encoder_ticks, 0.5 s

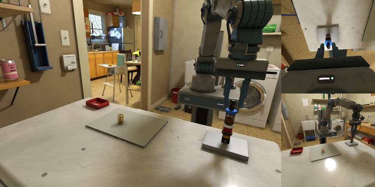R joints -9 38 12 72 -8 71 22, 641 168 149, 0 0 -100, -2 -100 0, 26. Torso joints 477. Camera 1136 150 307, -83 -48 -30, -50 87 0
1943,2483,2181,2865,1960,2854,2298,26,477

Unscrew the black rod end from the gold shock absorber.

1843,2478,2013,2865,2067,2851,2973,26,477
